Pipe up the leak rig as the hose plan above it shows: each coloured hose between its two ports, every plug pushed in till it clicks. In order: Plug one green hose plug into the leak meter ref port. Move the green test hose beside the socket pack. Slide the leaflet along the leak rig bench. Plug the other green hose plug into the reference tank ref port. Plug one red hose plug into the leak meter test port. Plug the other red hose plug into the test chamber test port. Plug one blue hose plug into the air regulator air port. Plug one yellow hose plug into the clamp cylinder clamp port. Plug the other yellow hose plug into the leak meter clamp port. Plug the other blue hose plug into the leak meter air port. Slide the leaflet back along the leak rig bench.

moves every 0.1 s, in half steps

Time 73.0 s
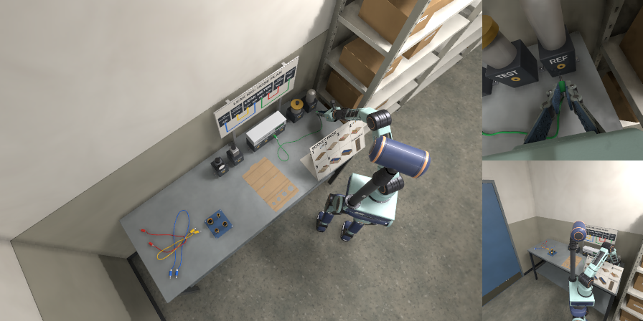C568 R615953519460574553580500560014e657830431

hold
R499500504
R499500508
R498500510
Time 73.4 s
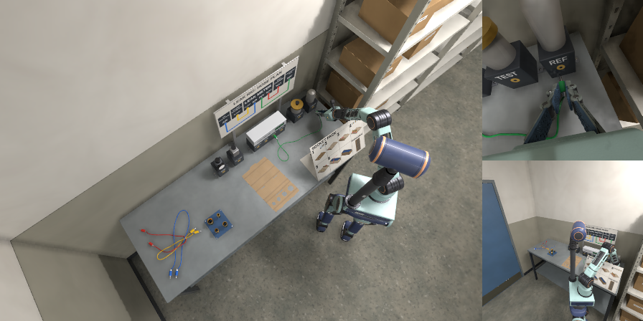C568 R615953520460574553580500560014e657830432

R498500512
R498500512500502500500
R498500512
R496498509
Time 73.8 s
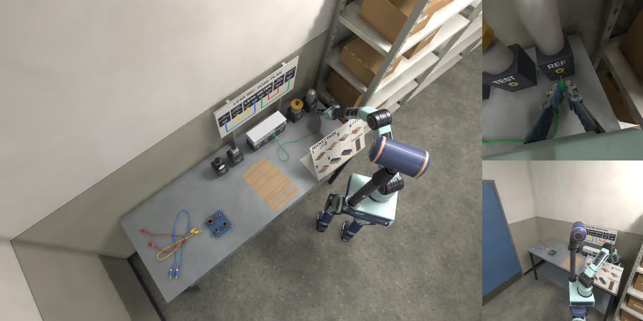C568 R614953523461574554581500559014e658832433

R495500509
R494500510e495506502
R494500510e495506502
R492500510e500504504
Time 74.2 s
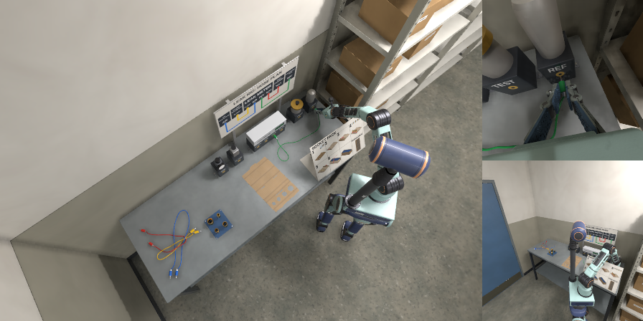C568 R613953525461575554581500559014e658833434

R492500510
R493500508
R495500509
R492500510
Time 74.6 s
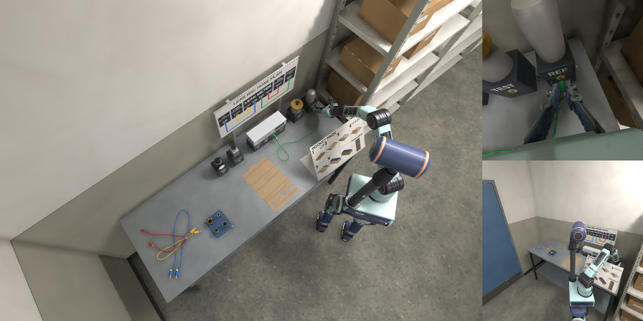C568 R612952527461574554581500559014e659834435

R490502509
R489502511
R489502513
R489500513
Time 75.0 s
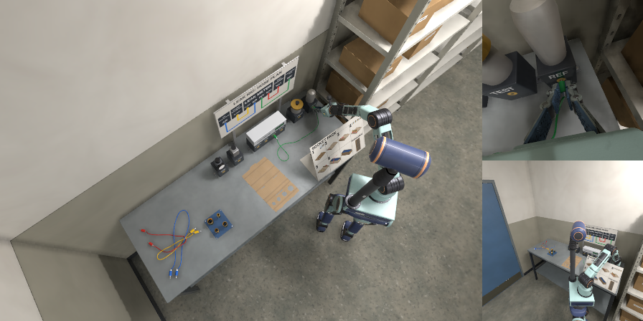C568 R611952528461575554581500559014e660835436

R488500515
R485500516
R483500517
R483502517
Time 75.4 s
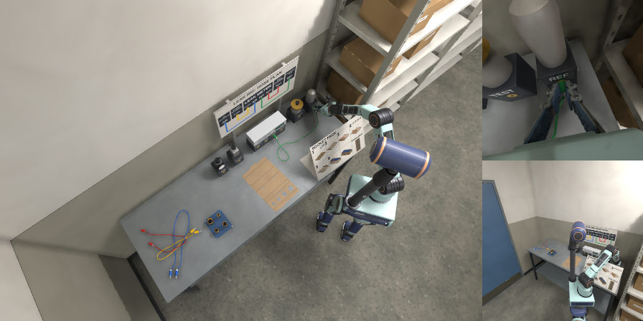C568 R610952529462575553581500559015e662836438

R497502501
hold
hold
hold
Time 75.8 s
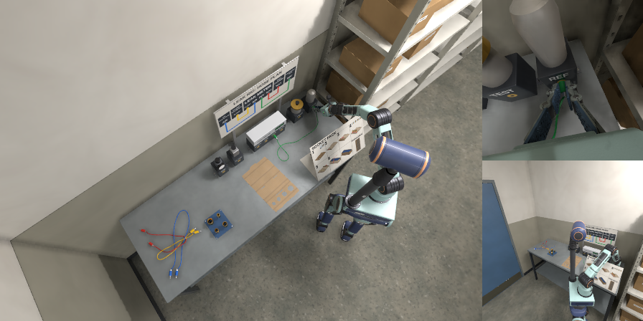C568 R610953529461575554581500559014e660836437

hold
hold
R497500497
R500500496
R500500494
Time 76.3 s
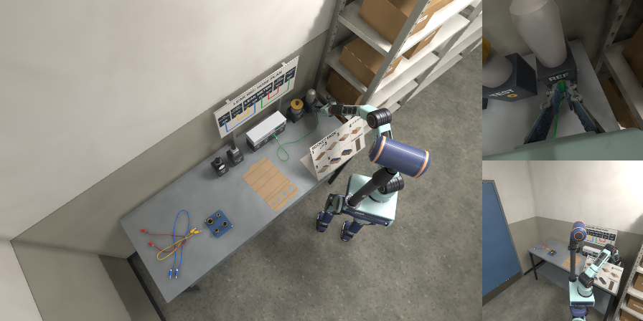C568 R610953529461574554581500559014e660835436

hold
hold
R500498500500500500500
hold
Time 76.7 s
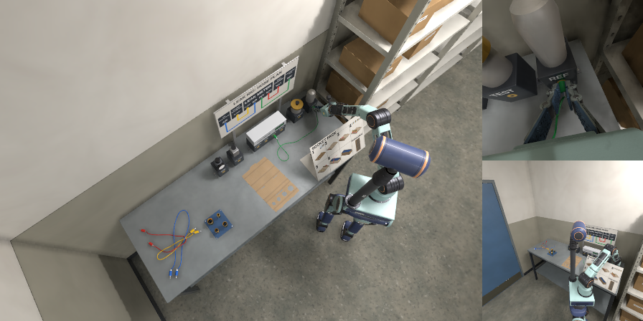C568 R610953529461574554581500559014e659835436

hold
hold
R501500498500500500514
hold
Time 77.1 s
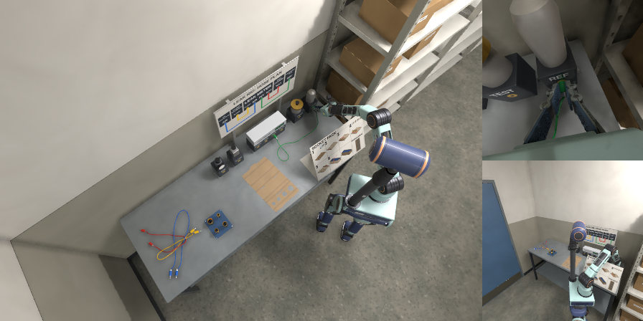C568 R610953529461574554581500559015e659835436

hold
hold
R500498500
R504480491
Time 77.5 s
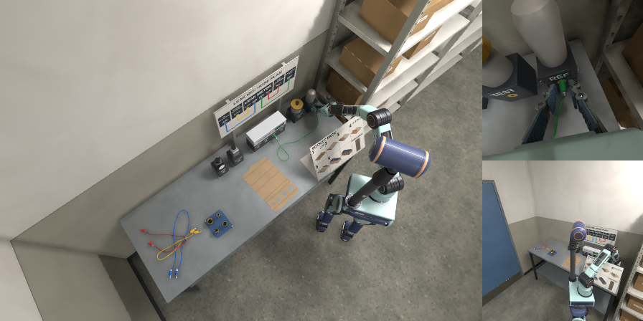C568 R610952529461574554581500559029e660835436

R507458477
R494444461500500496500
R473442449499500491500
R444450435498502489500
